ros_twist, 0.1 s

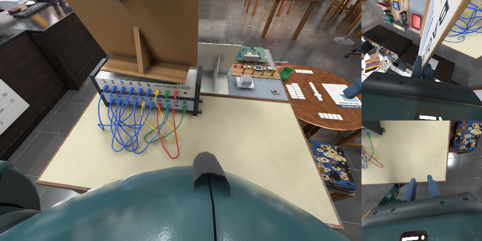R 376 -301 412, 16 3 -99, 17 -99 0, 29. L 610 250 489, 36 51 -79, -93 9 -36, 4. Base. Head 8 52. Camera 104 10 611, 61 9 -79, 14 -99 0

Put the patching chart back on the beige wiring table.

right_twist: {linear: {x: 0.000, y: 0.000, z: 0.000}, angular: {x: 0.00, y: 0.00, z: 0.00}}
right_gripper: {position: 0.029}
left_twist: {linear: {x: -0.045, y: -0.017, z: 0.001}, angular: {x: 0.01, y: -0.03, z: -0.64}}
left_gripper: {position: 0.000}
cmd_vel: {linear: {x: 0.000, y: 0.000}, angular: {z: 0.00}}
head: {pan: 0.00, tilt: 0.00}
